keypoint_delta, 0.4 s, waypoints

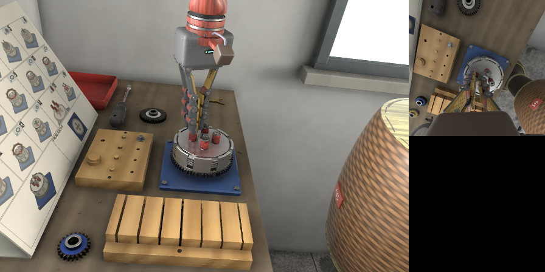R 19 321 543, 1 100 0, 91 -1 42, 6. Base. Camera 1256, 6 55 84, 99 -12 0

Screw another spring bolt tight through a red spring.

R501501499506499520494499477 B500500500
